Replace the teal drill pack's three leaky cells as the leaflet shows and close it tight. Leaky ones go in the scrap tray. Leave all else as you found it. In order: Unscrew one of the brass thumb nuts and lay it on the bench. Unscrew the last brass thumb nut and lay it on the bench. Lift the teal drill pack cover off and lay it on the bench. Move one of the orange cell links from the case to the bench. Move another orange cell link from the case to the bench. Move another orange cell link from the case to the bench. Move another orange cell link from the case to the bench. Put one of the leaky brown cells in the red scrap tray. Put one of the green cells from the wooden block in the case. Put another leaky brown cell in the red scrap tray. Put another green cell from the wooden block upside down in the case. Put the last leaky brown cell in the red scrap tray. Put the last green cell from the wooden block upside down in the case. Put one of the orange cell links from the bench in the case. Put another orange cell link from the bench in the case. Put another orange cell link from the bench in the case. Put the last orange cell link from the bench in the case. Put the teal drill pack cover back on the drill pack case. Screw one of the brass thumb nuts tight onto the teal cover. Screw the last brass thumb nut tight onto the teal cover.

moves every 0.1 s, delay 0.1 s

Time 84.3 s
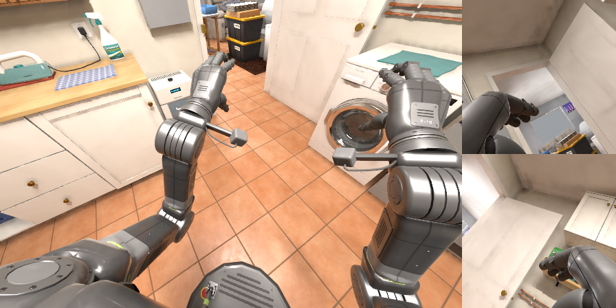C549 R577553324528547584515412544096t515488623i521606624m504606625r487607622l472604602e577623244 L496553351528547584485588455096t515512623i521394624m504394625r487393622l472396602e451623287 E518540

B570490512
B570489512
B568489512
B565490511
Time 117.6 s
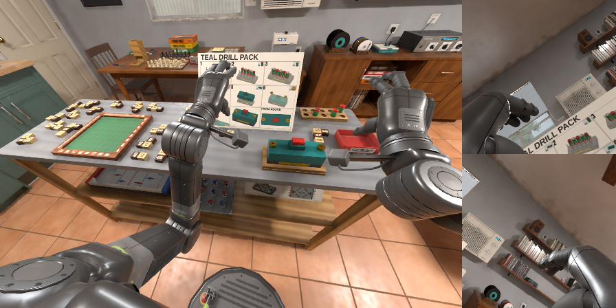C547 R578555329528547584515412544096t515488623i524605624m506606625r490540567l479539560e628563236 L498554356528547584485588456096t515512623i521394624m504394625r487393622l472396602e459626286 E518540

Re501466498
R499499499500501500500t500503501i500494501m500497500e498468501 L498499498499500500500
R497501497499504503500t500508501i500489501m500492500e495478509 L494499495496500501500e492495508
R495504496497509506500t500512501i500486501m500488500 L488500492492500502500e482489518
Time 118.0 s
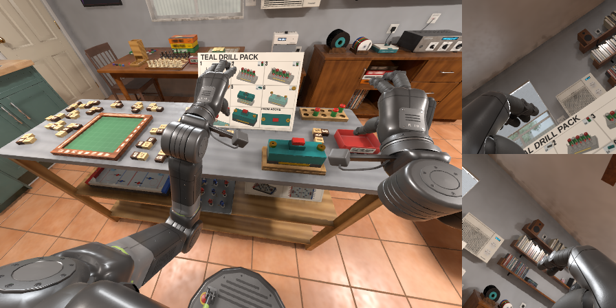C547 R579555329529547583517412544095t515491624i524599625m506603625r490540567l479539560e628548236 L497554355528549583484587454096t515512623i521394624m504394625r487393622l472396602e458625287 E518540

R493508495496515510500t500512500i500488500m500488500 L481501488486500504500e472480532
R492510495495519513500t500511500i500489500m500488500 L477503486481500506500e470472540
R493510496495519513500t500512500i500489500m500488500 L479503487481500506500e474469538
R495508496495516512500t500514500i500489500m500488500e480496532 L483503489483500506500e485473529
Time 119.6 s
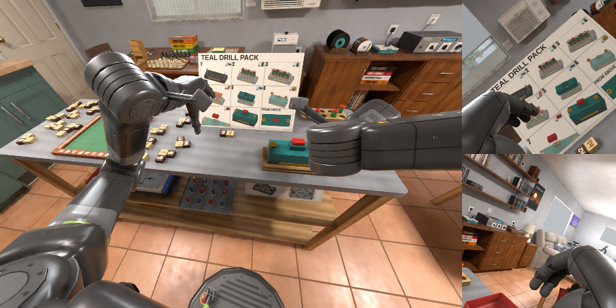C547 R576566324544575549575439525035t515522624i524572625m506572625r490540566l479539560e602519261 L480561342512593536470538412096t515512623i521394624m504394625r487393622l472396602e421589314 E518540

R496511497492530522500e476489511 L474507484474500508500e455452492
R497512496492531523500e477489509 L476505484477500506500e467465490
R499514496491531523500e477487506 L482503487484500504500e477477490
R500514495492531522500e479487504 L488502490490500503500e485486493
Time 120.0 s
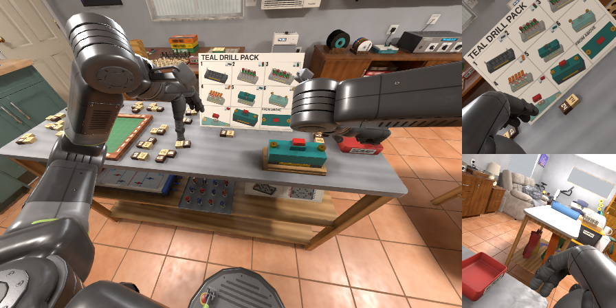C547 R574571323535590526593464497035t515522624i524572625m506572625r490540566l479539560e593514265 L470565336502600506468506405096t515512623i521394624m504394625r487393622l472396602e405571312 E518540

R500515495492530522500e483492504
R499515495493529521500e488497505 L499499497498500501500
R499515494493526519500e494502505
R498513494494522516500
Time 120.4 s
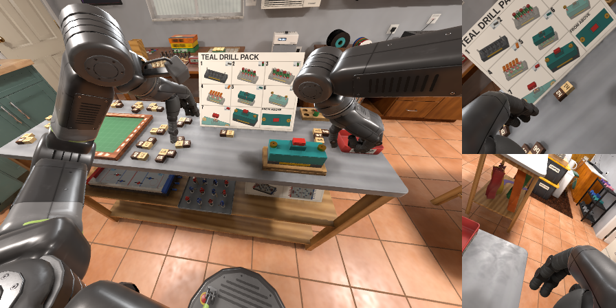C547 R573577321515599507592489462035t515522624i524572625m506572625r490540566l479539560e586511266 L468565334500600500468500405096t515512623i521394624m504394625r487393622l472396602e401568311 E518540

R498510493496516512500
R499506494497511508500e503504501
Re499499500 L500498498
R500500498499502502500
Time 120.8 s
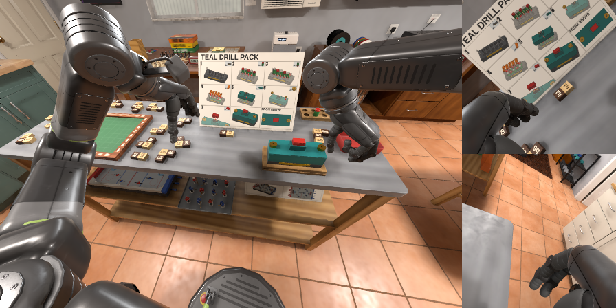C547 R572581318501600500583499445035t515522624i524572625m506572625r490540566l479539560e587513267 L468565334500600499468499405096t515512623i521394624m504394625r487393622l472396602e401568311 E518540

hold
hold
hold
hold
R501499498 L501499499
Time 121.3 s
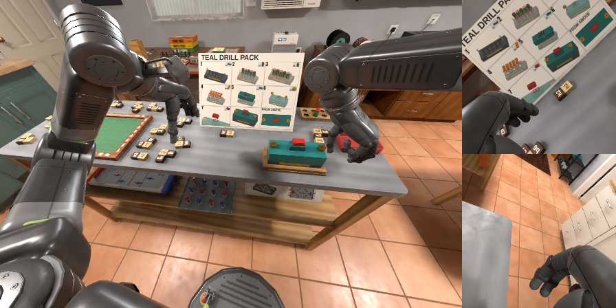C547 R571581319500600500583500444035t515522624i524572625m506572625r490540566l479539560e587513267 L468565334500600499468499405096t515512623i521394624m504394625r487393622l472396602e401568311 E518540

R502499497 L502499499
hold
hold
hold
hold
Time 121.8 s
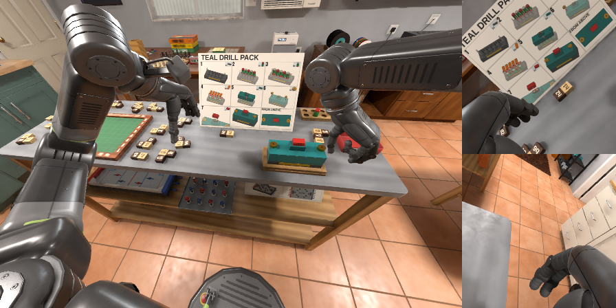C547 R572581318500600500583500444035t515522624i524572625m506572625r490540566l479539560e587513267 L468565334500600499468499405096t515512623i521394624m504394625r487393622l472396602e401568311 E518540

B506502500
B518507499
L501500501 B531513498
B539516498
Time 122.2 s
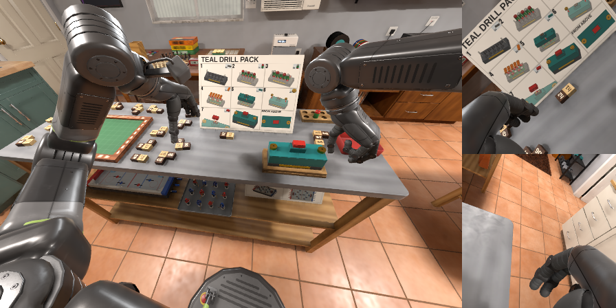C547 R572581319500600501583500444035t515522624i524572625m506572625r490540566l479539560e587513268 L468565335500600500468500405096t515512623i521394624m504394625r487393622l472396602e401568311 E518540

B538516499
B528511499
hold
hold
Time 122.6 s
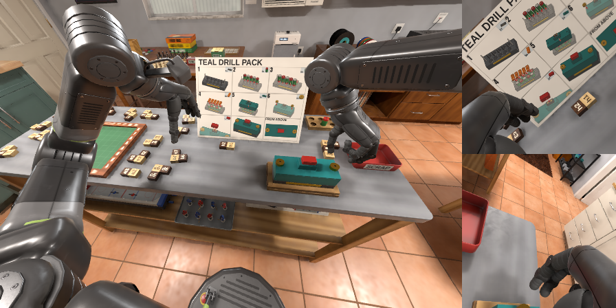C548 R572582317500600499583499444035t515522624i524572625m506572625r490540566l479539560e588512264 L468566333500600498468498405096t515512623i521394624m504394625r487393622l472396602e402567308 E518540

hold
hold
hold
hold
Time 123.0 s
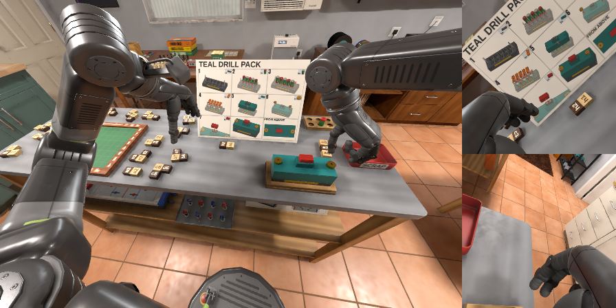C547 R572581318500600500583500444035t515522624i524572625m506572625r490540566l479539560e587513268 L468565334500600500468500405096t515512623i521394624m504394625r487393622l472396602e401568312 E518540

hold
hold
hold
hold
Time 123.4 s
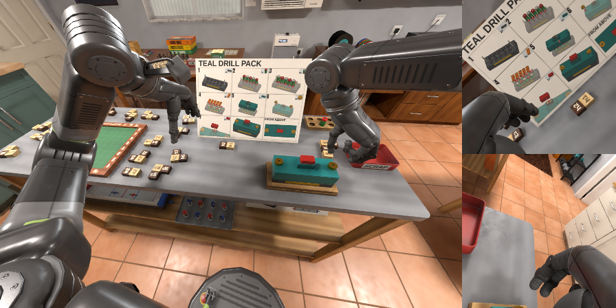C547 R572581318500600500583500444035t515522624i524572625m506572625r490540566l479539560e587513267 L468565334500600499468499405096t515512623i521394624m504394625r487393622l472396602e401568311 E518540

hold
R500507499
R499514498
R499521497
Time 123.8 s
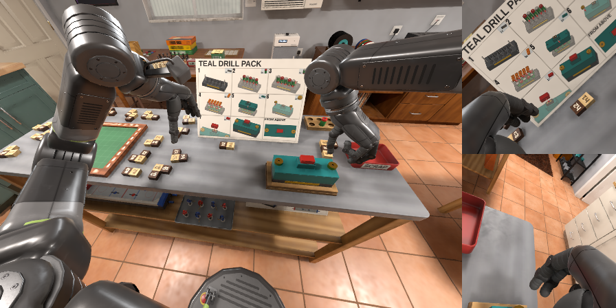C547 R572583318500600500583500444035t515522624i524572625m506572625r490540566l479539560e587513267 L468565334500600499468499405096t515512623i521394624m504394625r487393622l472396602e401568311 E518540

R499523498 L501498498
R499522498
R500518499
R500510499
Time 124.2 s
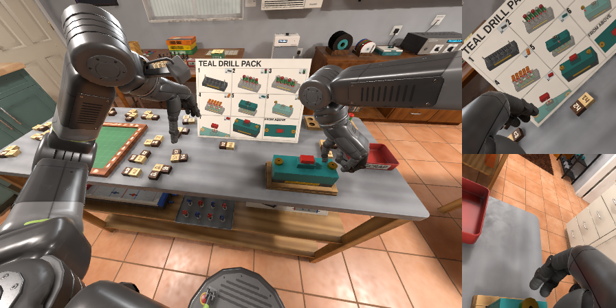C547 R571591318500600500583500444035t515522624i524572625m506572625r490540566l479539560e588517270 L468565334500600499468499405096t515512623i521394624m504394625r487393622l472396602e401568311 E518540

hold
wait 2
R501500499t500502500i500498500m500497500
Rt500504500i500496500m500495500
Ri500496500m500495500
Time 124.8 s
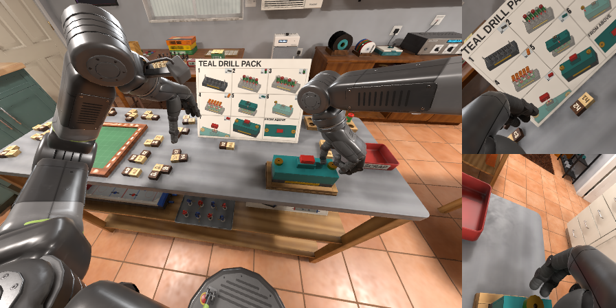C547 R571593318500600500583500444034t515522624i524571625m506571625r490540566l479539560e588518270 L468565334500600499468499405096t515512623i521394624m504394625r487393622l472396602e401568311 E518540

Rt500504500i500496500m500495500
Rt500504500i500496500m501500500
Rt500504500i500496500
Rt500504500i500495500m500501499
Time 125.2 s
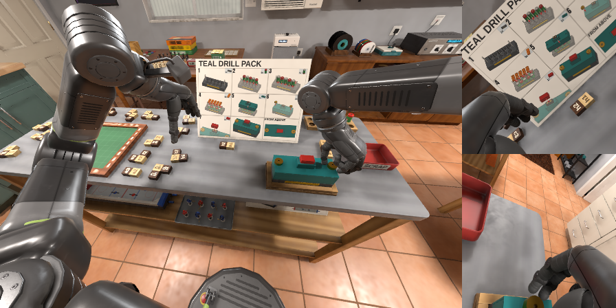C547 R571593318500600500583500444027t515525624i524566625m506567626r490540566l479539560e588518270 L468565334500600499468499405096t515512623i521394624m504394625r487393622l472396602e401568311 E518540

Rt500505500i500495500
Rt500505500i500498500
Rt500505500i500501500
Rt500502499i500498499
